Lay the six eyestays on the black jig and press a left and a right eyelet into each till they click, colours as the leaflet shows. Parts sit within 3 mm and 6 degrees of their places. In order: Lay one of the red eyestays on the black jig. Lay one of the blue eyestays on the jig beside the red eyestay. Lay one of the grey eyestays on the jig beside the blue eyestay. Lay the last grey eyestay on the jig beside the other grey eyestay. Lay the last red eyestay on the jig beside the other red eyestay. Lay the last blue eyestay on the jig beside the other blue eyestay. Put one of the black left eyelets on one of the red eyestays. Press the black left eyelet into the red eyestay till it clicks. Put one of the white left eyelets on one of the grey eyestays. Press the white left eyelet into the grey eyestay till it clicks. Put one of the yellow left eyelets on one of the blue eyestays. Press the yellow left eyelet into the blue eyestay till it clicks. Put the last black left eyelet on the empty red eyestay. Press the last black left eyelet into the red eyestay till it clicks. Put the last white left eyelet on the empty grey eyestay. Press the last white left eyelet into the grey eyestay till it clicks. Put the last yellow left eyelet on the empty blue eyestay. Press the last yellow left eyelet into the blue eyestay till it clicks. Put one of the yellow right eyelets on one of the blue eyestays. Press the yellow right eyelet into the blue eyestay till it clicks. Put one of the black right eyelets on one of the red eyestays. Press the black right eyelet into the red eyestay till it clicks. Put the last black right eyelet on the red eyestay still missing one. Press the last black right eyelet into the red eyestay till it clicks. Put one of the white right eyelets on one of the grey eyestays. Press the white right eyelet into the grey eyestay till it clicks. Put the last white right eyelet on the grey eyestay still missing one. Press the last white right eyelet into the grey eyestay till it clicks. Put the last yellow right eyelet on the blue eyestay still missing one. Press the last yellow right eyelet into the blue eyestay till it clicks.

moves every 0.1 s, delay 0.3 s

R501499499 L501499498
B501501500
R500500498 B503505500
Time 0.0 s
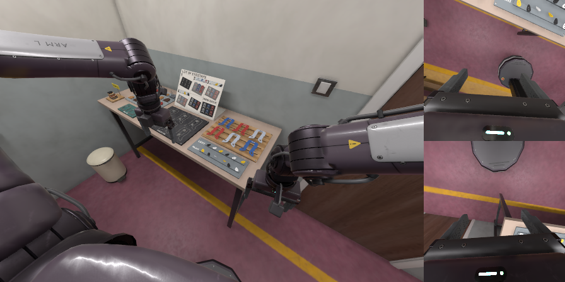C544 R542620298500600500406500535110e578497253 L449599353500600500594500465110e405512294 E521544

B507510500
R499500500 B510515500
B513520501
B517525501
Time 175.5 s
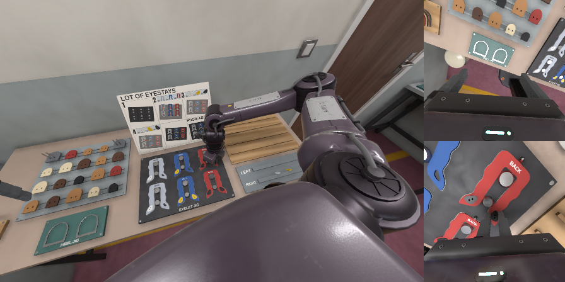C553 R502660334500600500552500585015e570562335 L372596268500600500585500552110e391509196 E469553

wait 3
R501498499
R501494499
R500493499500500500479
hold
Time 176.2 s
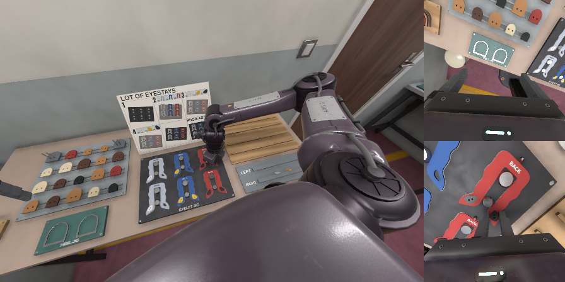C553 R502660334500600500552500585021e570562335 L372596268500600500585500552110e391509196 E469553

hold
hold
hold
hold
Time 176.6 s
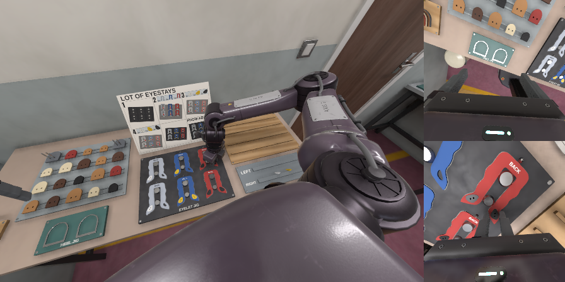C553 R502658334500600500552500586012e570561335 L372596268500600500585500552110e391509196 E469553

R501500500
R501502500
R501505499
R501506499
R501506499
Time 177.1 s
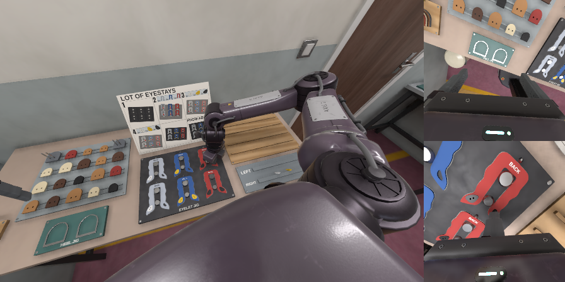C553 R502659334500600500552500586000e570561335 L372596268500600500585500552110e391509196 E469553

R501509499
R501510499
hold
hold
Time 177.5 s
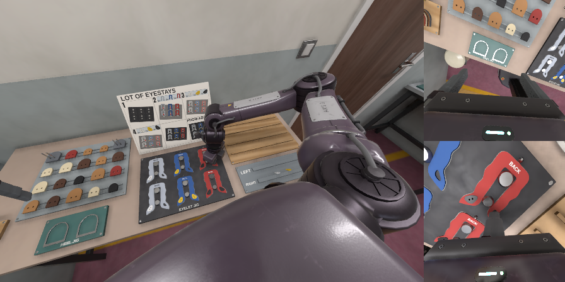C553 R502660334500600500552500586000e570562335 L372596268500600500585500552110e390509197 E469553

R501501499
R503492499500500500524
R511481498
R522474497
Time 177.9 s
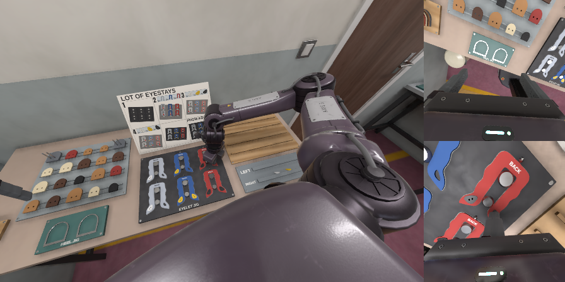C553 R502660335500600500552500586000e569562336 L371597268500600500585500552110e390509197 E469553

R538479496
R550489495
R555496496
R555499497
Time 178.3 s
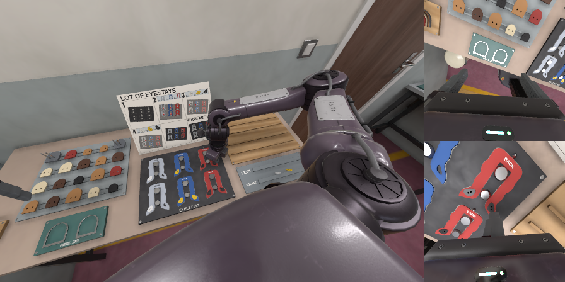C553 R507653333500600500552500586001e577559332 L372596267500600500585500552110e391509196 E469553

R555500497
R554500496
R554500495
R554499496e528497450
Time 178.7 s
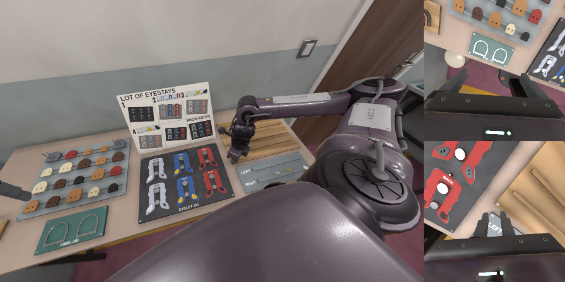C553 R530650332500600500552500586024e598557318 L371596268500600500585500552110e390509196 E469553

R555499496e522499450
R555500496e517499452
R555500496499499500500e512497457
R554500495e508496462
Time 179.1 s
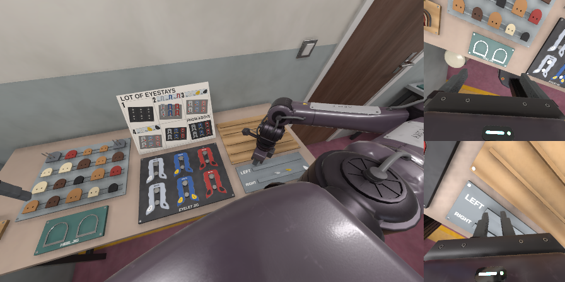C553 R554650331500600500552500586024e614555296 L371596268500600500585500552110e390509196 E469553

R554500496e505495466
R554500496e503495470
R554501496e501495477
R552502496e501495481
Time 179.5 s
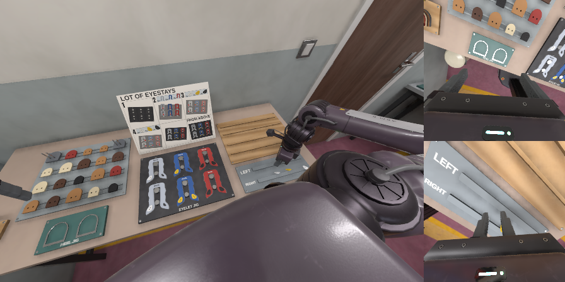C553 R578650330499600500551501586024e620554275 L371596268500600500585500552110e390509197 E469553

R545506496e500498489
R535510497
R522511498
R510510499
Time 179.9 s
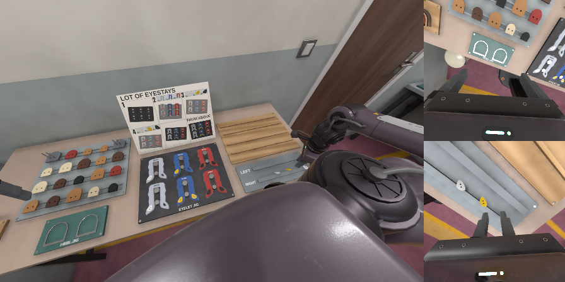C553 R602651328499600500551501586024e620552264 L371596268500600500585500552110e390509197 E469553

R503507498
hold
R500499499
R500499499
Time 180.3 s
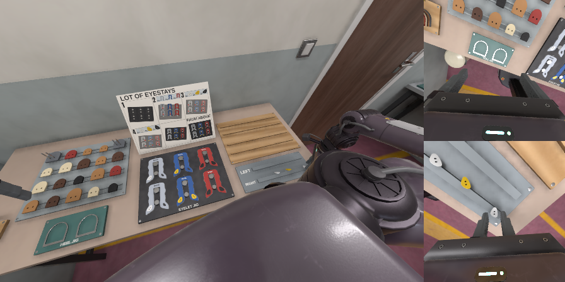C553 R613656328499600499551501586024e620552263 L371596268500600500585500552110e390509197 E469553

hold
hold
R499499499
hold
R499499498
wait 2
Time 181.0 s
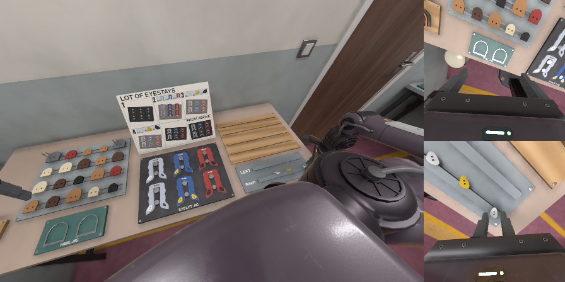C553 R613656328500600500551501586024e620552263 L371596268500600500585500552110e390509197 E469553

hold
R499503499
R499507499
R500507499
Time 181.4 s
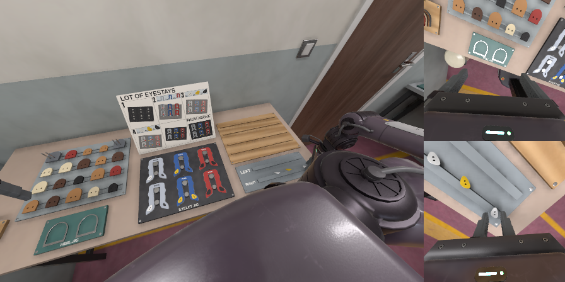C553 R613656328500600500551500586024e620552263 L371596268500600500585500552110e390509197 E469553

R500504500
R500502499
hold
hold
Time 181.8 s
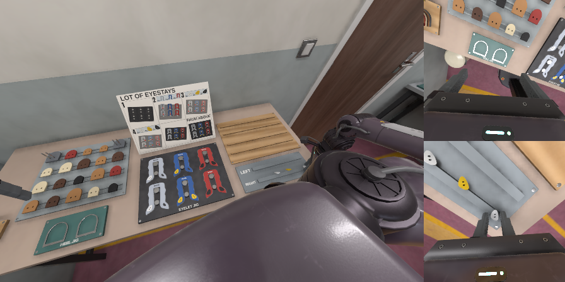C553 R613659328500600500551501586024e620552265 L371596268500600500585500552110e390509197 E469553

R500499499501500500497
R500500499501500500496
hold
R500499499500500500497
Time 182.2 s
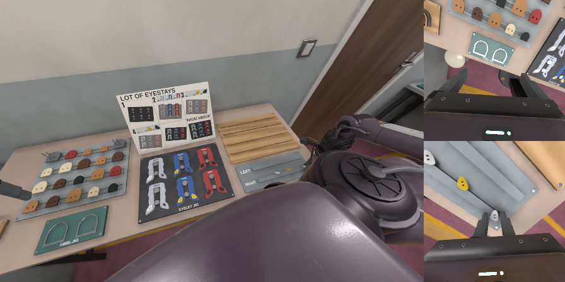C553 R613660328500600500551500586024e620552265 L371596268500600500585500552110e390509197 E469553

hold
R500499499500501500497
hold
hold
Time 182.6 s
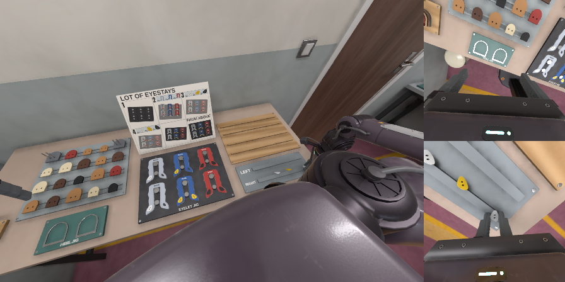C553 R613660328500600500551500586016e620552265 L371596268500600500585500552110e390509197 E469553

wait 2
R499492499500499500492
R496484498500499500492e500499494
R486481494500500499492e500499490
R474481492e499499493
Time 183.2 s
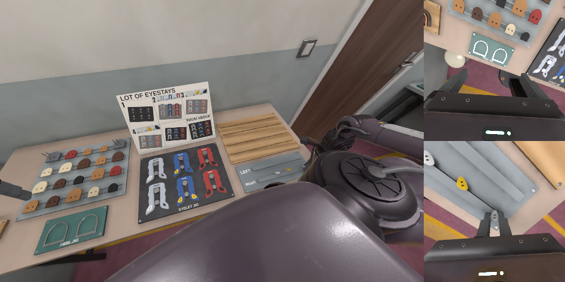C553 R613660328500600500552500586015e620552265 L371596268500600500585500552110e390509197 E469553

R462486489e500499495
R453492486e500502500
R449496486e500503507
R449499486e501504511
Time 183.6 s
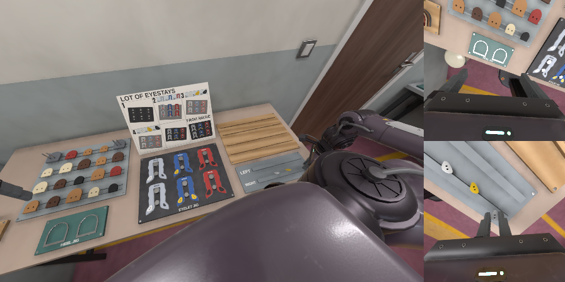C553 R607652326500600500551499586015e620551261 L371596268500600500585500552110e390509197 E469553

R449499486e500504518
R449500486500501501500e500504526
R449500485e499506532
R450499486e496505540
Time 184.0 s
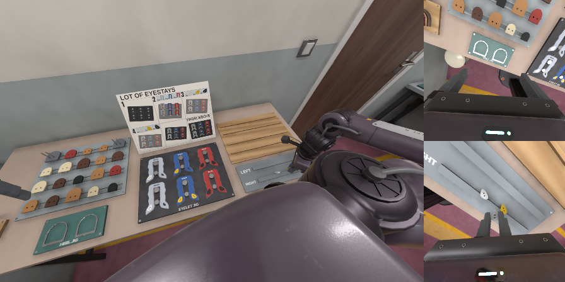C553 R585650320501600500551499586015e620552263 L371596268500600500585500552110e390509197 E469553

R450499486e491504550
R449500486e484504560
R449500486e474505566
R449499486
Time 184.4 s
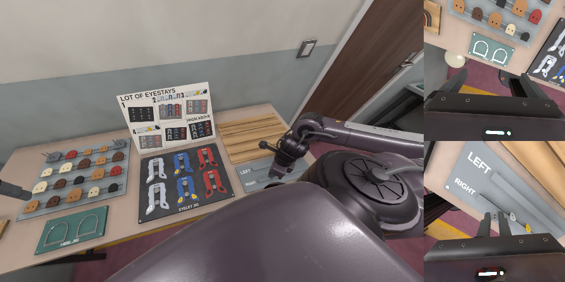C553 R562650314500600500552500585015e619555277 L371596268500600500585500552110e390509197 E469553

R449499486
R450499485
R449499485e433503558
R449499486e426501548
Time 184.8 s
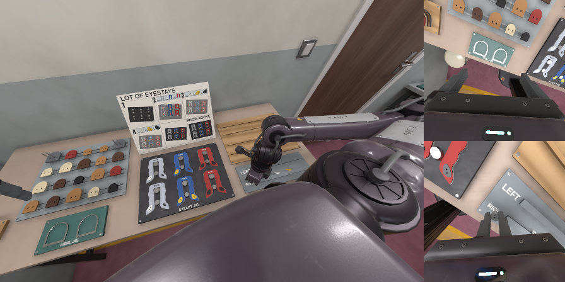C553 R539650308500600500552500586015e608557305 L371596268500600500585500552110e390509197 E469553

R449499486e424497538
R449499486e423493526
R449500486e424488518
R449500485e428490509
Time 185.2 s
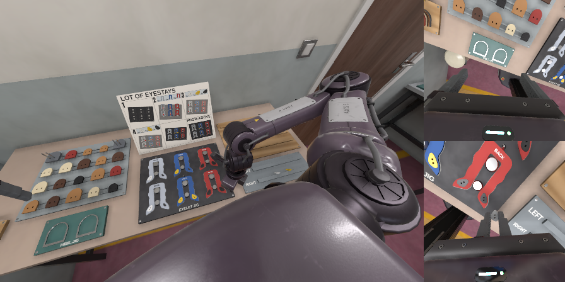C553 R517650302500600500552500585015e580558331 L371596268500600500585500552110e390509196 E469553

R450499485e433489500
R450499485e440490494
R451499486
R451499487
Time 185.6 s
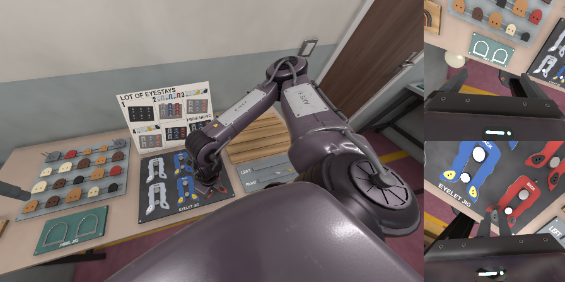C553 R494650296501600500552500585015e546554339 L372596268500600500585500552110e391509196 E469553

R451501487500501501500
R454504487
R462509489
R471512492
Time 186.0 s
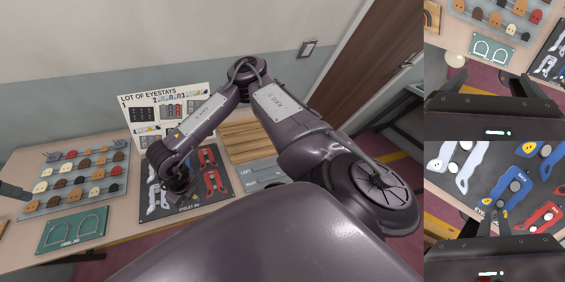C553 R471651290500600500552500585015e521553335 L372597268500600500585500552110e391509196 E469553

R483513495
R493512498
R499507499
hold
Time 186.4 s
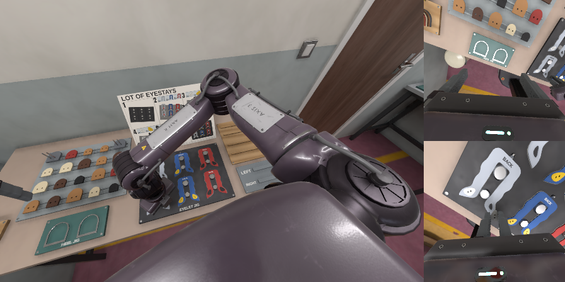C553 R454655285500600500553500585015e506557328 L372597268500600500585500552110e391509196 E469553

hold
hold
hold
hold
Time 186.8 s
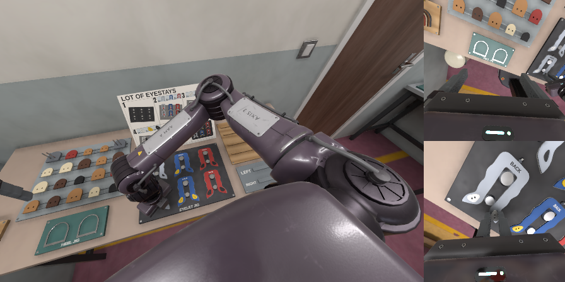C553 R451658285500600500553500585015e504559326 L372597268500600500585500552110e391509196 E469553

R503500501
hold
R502499500
hold
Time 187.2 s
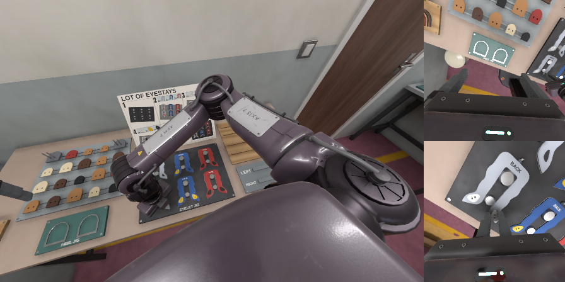C553 R451658285500600500553500585015e504559326 L372597268500600500585500552110e391509196 E469553

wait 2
R501502500
R501504500
R502504500
R502504500
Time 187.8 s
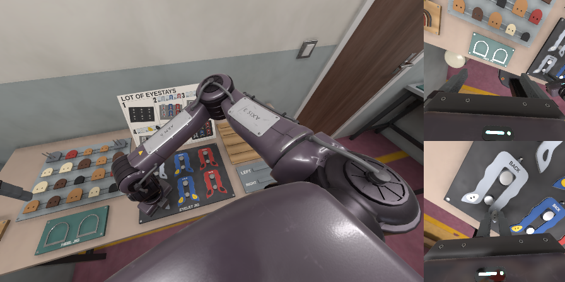C553 R452658285500600500553500585015e505559327 L372597268500600500585500552110e391509196 E469553

R501504500
R501503500
hold
hold
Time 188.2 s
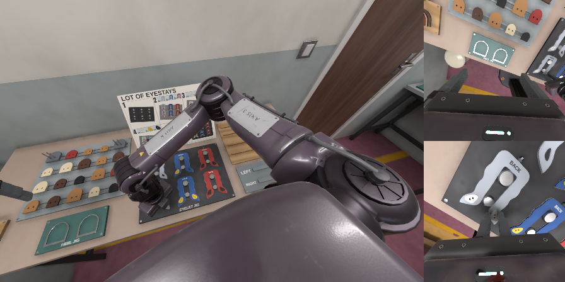C553 R452660285500600500553500585015e504560326 L372597268500600500585500552110e391509196 E469553

R502501499500500500510
R502501499500500500506
hold
hold
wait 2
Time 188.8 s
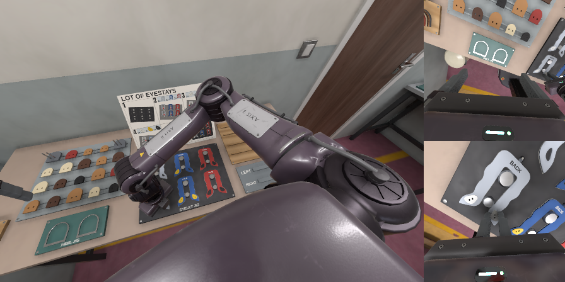C553 R452661285500600500553500585016e504560326 L372597268500600500585500552110e391509196 E469553

R502499499
R502495499
R501493500500500500479
R501495500
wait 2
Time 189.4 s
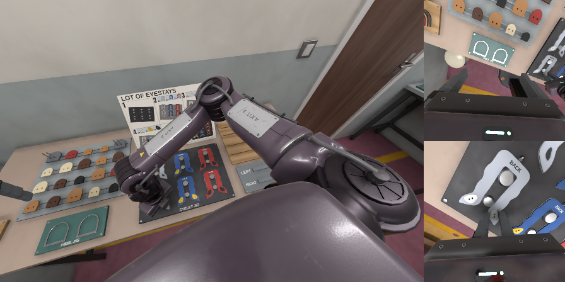C553 R452660285500600500553500585021e505560327 L372597268500600500585500552110e391509196 E469553

hold
hold
R501501500
R501502500
